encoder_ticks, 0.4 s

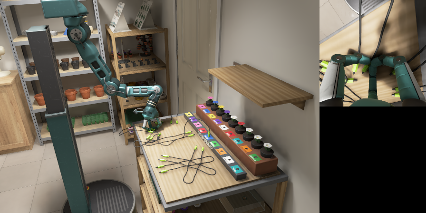R joints 17 17 71 -32 -114 -55, 397 -153 9, 0 0 -100, 85 53 0, 3, tips 0 -15 135, 3 2 135, -9 5 134. Torso joints 812. Base. Camera 75 -1482 808, 25 87 -43, 95 -30 -5
2243,2245,2858,1685,752,1417,3,0,-15,135,3,2,135,-9,5,134,812,0,0,2048

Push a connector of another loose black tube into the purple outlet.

2243,2187,2986,1687,757,1421,0,0,-10,134,-2,-1,131,-6,3,132,812,0,0,2048
